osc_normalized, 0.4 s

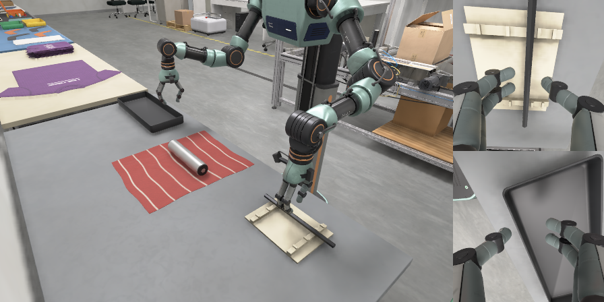R 576 -178 107, 4 0 -100, 100 -1 4, 46, tips 0 -32 146, 12 31 147, -12 31 147. L 422 601 69, 0 0 -100, -96 -26 0, 35, tips 0 26 145, 12 -26 147, -12 -26 147. Base. Camera 821 1077 620, -32 -78 -54, -92 39 -1

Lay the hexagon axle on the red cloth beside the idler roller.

[0.000, 0.000, 0.000, 0.000, 0.000, 0.000, 0.27, 0.000, 0.000, 0.000, 0.000, 0.000, 0.000, 0.000, 0.000, 0.000, -0.022, 0.071, -0.208, -0.002, 0.001, -0.011, 0.73, 0.000, -0.053, -0.008, 0.000, 0.044, -0.009, 0.000, 0.044, -0.009, 0.000, 0.000, 0.000]
